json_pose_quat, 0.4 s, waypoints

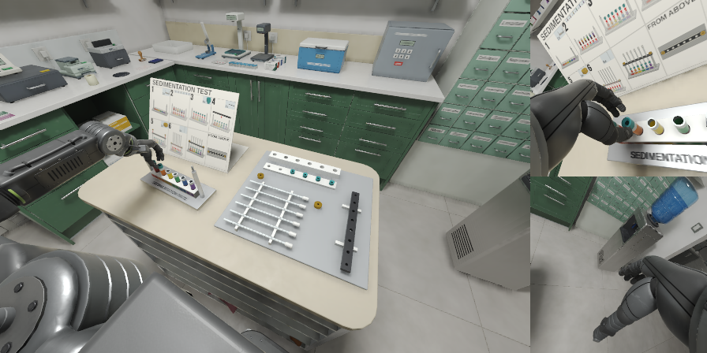R 416 -339 1116, 0 0 -100, 88 -48 0, 81, tips 13 -10 103, 18 89 104, 3 90 105, -11 90 102, -24 88 86. L 386 617 961, 9 -4 -100, -87 -48 -6, 24, tips 12 -21 105, 20 -58 106, 5 -58 105, -8 -35 55, -18 -34 49. Base. Head 29 45. Camera 123 41 1397, 62 35 -70, 49 -87 0
{"right": {"position": [0.416, -0.339, 1.116], "rotation": [0.002, 0.860, 0.509, 0.001], "gripper": 0.081, "thumb": [0.013, -0.010, 0.103], "index": [0.018, 0.089, 0.104], "middle": [0.003, 0.090, 0.105], "ring": [-0.011, 0.090, 0.102], "little": [-0.024, 0.088, 0.086]}, "left": {"position": [0.386, 0.617, 0.961], "rotation": [0.008, -0.859, 0.510, -0.048], "gripper": 0.024, "thumb": [0.012, -0.021, 0.105], "index": [0.020, -0.058, 0.106], "middle": [0.005, -0.058, 0.105], "ring": [-0.008, -0.035, 0.055], "little": [-0.018, -0.034, 0.049]}, "base": [0.000, 0.000, 0.000], "head": [0.511, 0.780]}

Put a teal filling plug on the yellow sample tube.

{"right": {"position": [0.415, -0.339, 1.116]}, "left": {"position": [0.431, 0.547, 0.986], "rotation": [0.037, -0.827, 0.557, -0.062], "gripper": 0.025, "ring": [-0.008, -0.034, 0.055], "little": [-0.018, -0.033, 0.050]}, "head": [0.510, 0.780]}
